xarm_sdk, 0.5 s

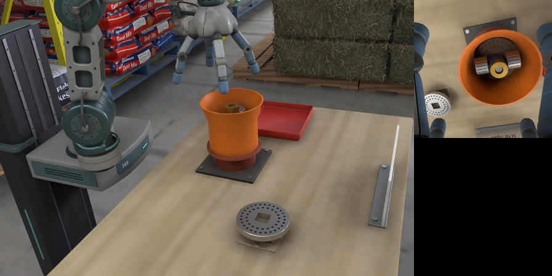R 463 23 263, 0 0 -100, 85 52 0, 160, tips 0 -93 158, 93 0 158, 0 93 158, -93 0 158. Base. Camera 826 -833 605, -37 79 -48, 92 38 -8
arm.set_servo_cartesian([462.6, 23.1, 263.3, -179.8, 0.1, 121.3])
arm.set_gripper_position(850)
arm.move_thumb(0.0, -93.3, 157.5)
arm.move_index(93.1, 0.0, 157.6)
arm.move_middle(0.0, 93.2, 157.6)
arm.move_ring(-93.1, 0.0, 157.6)
base.move(0.0, 0.0, 0.0)

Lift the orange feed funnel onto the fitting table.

arm.set_servo_cartesian([488.8, 56.6, 238.8, -179.9, -0.1, 100.2])
arm.move_middle(0.0, 93.1, 157.6)
base.move(0.1, 0.0, 0.0)
